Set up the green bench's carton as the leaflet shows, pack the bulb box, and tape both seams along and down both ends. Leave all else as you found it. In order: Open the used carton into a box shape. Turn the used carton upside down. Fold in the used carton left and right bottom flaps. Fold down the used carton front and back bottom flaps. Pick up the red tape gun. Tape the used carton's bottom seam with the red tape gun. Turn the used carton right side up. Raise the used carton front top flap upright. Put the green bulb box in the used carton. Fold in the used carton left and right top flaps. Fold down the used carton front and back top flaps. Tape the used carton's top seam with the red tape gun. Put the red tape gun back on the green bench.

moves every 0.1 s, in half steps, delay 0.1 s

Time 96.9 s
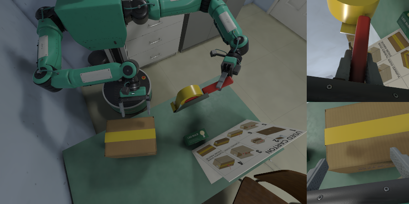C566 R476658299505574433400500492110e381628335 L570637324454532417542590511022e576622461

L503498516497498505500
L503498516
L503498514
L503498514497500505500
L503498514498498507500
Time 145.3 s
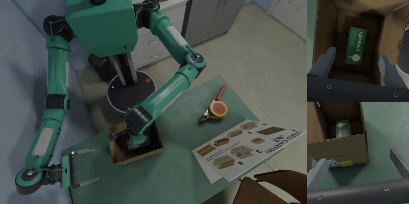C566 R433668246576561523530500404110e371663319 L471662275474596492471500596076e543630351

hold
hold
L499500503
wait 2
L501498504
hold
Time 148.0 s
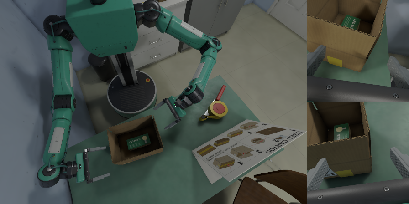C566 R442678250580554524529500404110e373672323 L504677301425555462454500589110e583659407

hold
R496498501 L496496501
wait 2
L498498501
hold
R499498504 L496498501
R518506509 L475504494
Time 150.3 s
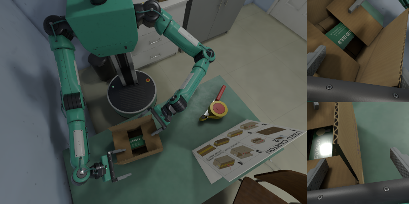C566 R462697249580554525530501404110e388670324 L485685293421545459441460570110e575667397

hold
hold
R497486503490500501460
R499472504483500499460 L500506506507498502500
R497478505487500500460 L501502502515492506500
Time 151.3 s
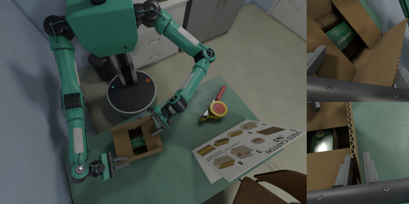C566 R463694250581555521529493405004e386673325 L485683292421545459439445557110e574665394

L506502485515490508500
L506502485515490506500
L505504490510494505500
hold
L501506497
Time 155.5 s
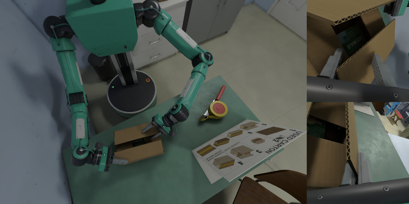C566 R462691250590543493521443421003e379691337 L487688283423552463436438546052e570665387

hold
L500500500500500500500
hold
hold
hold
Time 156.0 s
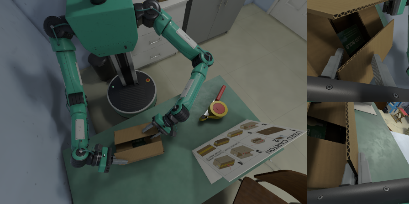C566 R462691250590543493521443421003e379691337 L487687283422551463437437546050e570665387

L498498501500500500500
hold
hold
hold
R499512504501498508523 L500504500499498498506
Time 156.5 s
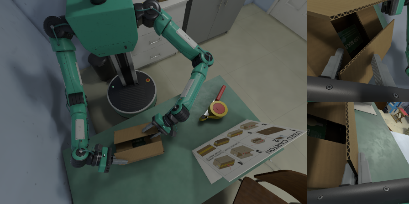C566 R462691250590543493521443421003e379691337 L487687283422550464438437547050e570665387

R497510505
R498502507
hold
R495500504501498502500
hold
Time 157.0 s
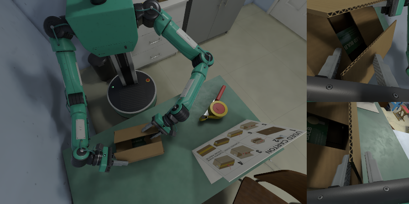C566 R463692250589546494524444421026e379691336 L486687283422550463438437547056e570665387

hold
hold
hold
R495500504
R492496507
R484482516
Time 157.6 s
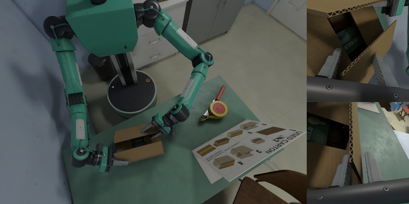C566 R462692251589546494524444421026e378691336 L486687283422550463438437547056e570665387

R476466523 L501504502501500497500
R458452525501498502500 L504502511502498493500
R441444524 L505498522500496487500
R432440523e462500500 L503488535501496489500
R438446523 L501478542
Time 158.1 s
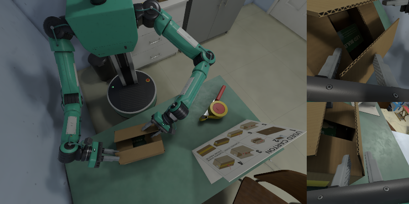C566 R448678257588547495525444421026e369692337 L486685288425555462433441545056e573662389

R463466514 L530462545
L563446544
L580436545
L575442542
R499498503 L545464527
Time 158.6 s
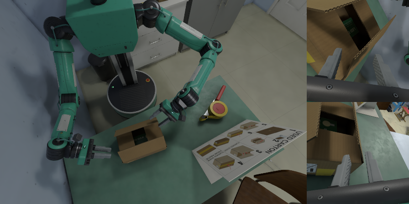C566 R445675258588547495525444421026e366692337 L502672299426555462433441545056e583654403

hold
L496498501
hold
R497492503500500500534 L503498508499500498504
R486464509503502501500 L527498531491500486500
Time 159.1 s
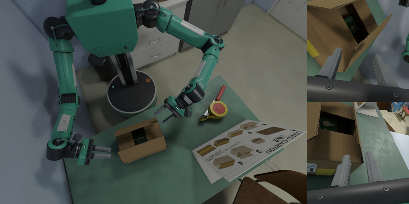C566 R445675258588547495525444421029e366692337 L504671300426556462433441545060e584653405

R482436515507504502500 L552498556485500473500
R512432523513506502500 L563496570483502468500
R551446532518508504500e538478481 L563498570483502468500
R573456535523508507500e553478480 L565500569483502468500
R575456534523508507500e554474480 L565498569483502468500
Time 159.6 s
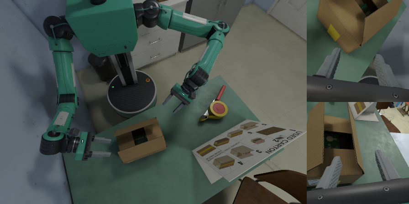C566 R453660264586551497522457412060e371686332 L520671317444568453420470552060e592642427

R570456534523508505500e553474482 L564496567485502467500
R564458534521508506500e549474484 L564496567485500469500
R539474521512506504500 L569500570484500472500
L575506568485502473500
R496498501 L579512560489502480500
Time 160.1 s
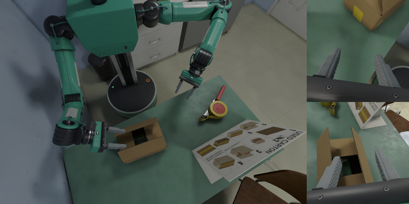C566 R466652271584555500519471406060e380681329 L542672338465573442417504555060e592626455

L583520553492500488500
L587530547494498496500
L589536540496498501500
L590538536497500505500
R498498501 L589538534499500504500e492498521
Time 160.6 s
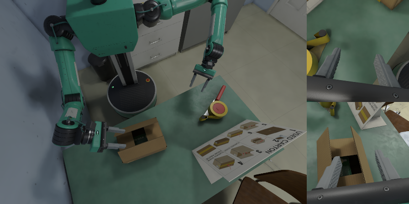C566 R466652270584555500519471406060e380681329 L566681349466571438416507554060e588614471

L587536534499500504500
L585536535497500505500
L585538535
L586538537499500503500
L585536535499500504500
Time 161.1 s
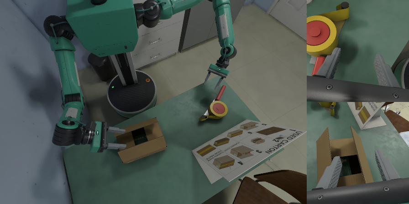C566 R466652270584555500519471406060e380681329 L588691357464569437416505554060e586615475

L587538534499498504500
L587538534497498505500
L587536534497500505500
L585536535499500504500
L580534530499498503500
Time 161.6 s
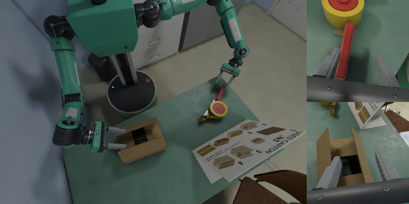C566 R466652270584555500519471406060e380681329 L613702366460565436415501553060e589620470

L549520520
L515504508500500500500
hold
hold
L484518478
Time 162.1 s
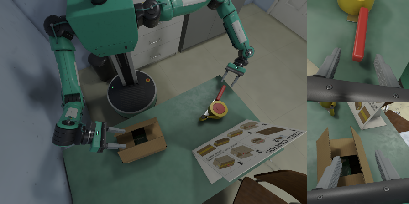C566 R466652270584555500519471406060e380681329 L619705369460565435415500553060e590622467

L472538454
L469542451
L475534462
L477528468
L478526472
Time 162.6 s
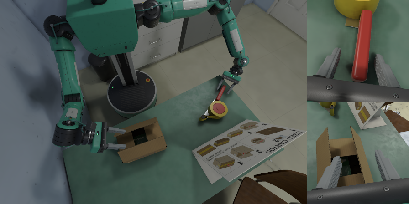C566 R466652270584555500519471406060e380681329 L613715358460565435415500553060e592627458

L486516484
hold
hold
L498500501500502500460
L498500501500502500460
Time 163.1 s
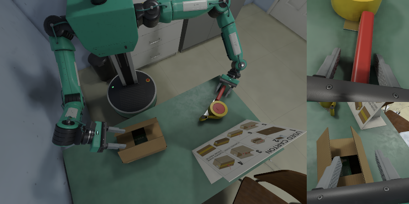C566 R466652270584555500519471406060e380681329 L611717355459565436415500553049e592628456

L498500501500500500460
L496500501500500500473
hold
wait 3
R499498503500500500540 L496462499
R499498503500500500540 L495426497
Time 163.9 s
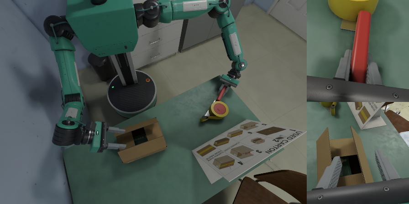C566 R467652270584555500519471406063e380681329 L611715355459566437416499554022e592628457

R495496504500500500540 L492402490492502496500
R492496503499500498525 L485400482487508492500
R496498501 L479414467482514485500
L475430456479518480500
L471440451478518478500
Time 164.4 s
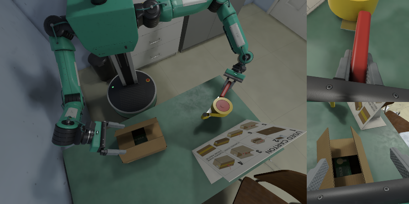C566 R466652270584554500519471406110e380681329 L608693349462566435422515561022e591623463

L469440451477518476500
L468442454477520476500
L468442454477520476500
L469440451478520478500
L470440453478520478500
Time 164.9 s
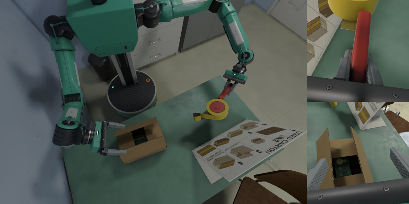C566 R466652270584554500519471406110e380681329 L601680336466563431439541568022e591624461

L470442453476520478500
L468442454476520478500
L468440454478518478500
L470442453478518478500
L467442452478520478500
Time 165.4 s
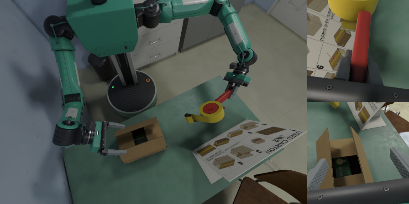C566 R466652270584554500519471406110e380681329 L593664322467558426469567567022e592626455

L467442452478520478500
L468440454478520478500e506504460
R502500506503500501500 L468440454478518478500e505502458
R531516517511504503500 L468442454478518478500e504502456
R560532529521508506500 L468442454480520477500e503504453
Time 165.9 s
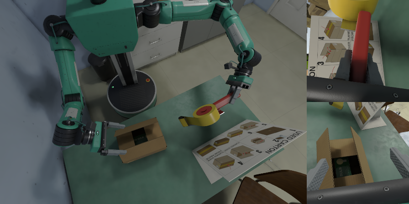C566 R469654272583555501518475405110e382681330 L585649309467553422500583556022e594627445

R577538536523510507500 L468442456480520477500e503500451
R577538536523510507500 L468442456479520480500
R576538538525510506500 L467440456479520480500
R568536534523510505500e552506518 L466440454479518480500
R541522522514506504500 L466440454480518477500
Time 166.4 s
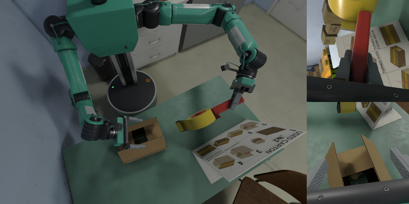C566 R489664280580560506511496401110e395684334 L578636297464549420527587541022e594627432

L466440454480520477500
R496496501 L464442455480520479500
L467446458481518481500
L480464477486510490500
L492484494
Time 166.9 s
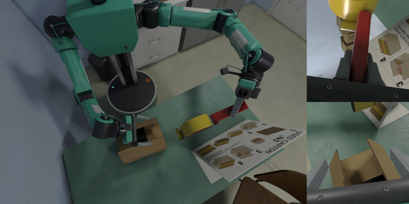C566 R492666282579560508509501400110e397684335 L570623285461544419553583520022e592626419

hold
hold
hold
hold
R496498501 L495496504
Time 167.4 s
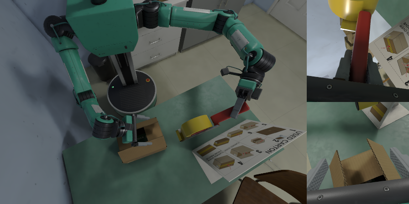C566 R492666282579560508509500400110e397684335 L570622284461543419553583519022e592626418

hold
hold
R496498501
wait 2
R497496503e486492490
Re457478472
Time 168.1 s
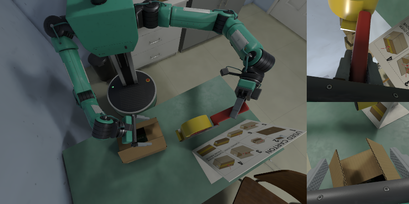C566 R492666282579560508509500400110e395683334 L570622284461543419553583519022e592626419

Re436464460
R496500501e434456459
Re436450460
R497498503e441444463 L497494503
Re447440467
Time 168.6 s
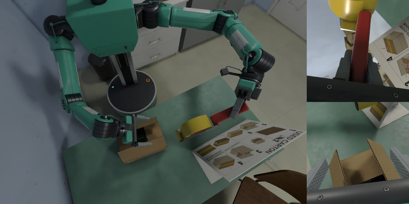C566 R492666282579560507509500400110e378672323 L570622284461543419553583519022e592626419

R497498503e454434469
Re459432471
R497498503e465432476
Re472428478
R495498504e477426480
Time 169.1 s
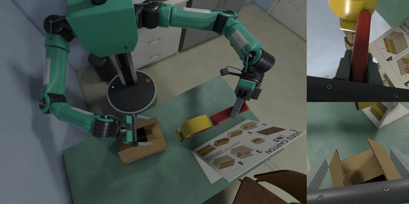C566 R492666282579560507509500400110e366653316 L570622284461543419553583519022e592626419

R494498502e482428485
Re495454491
hold
hold
hold
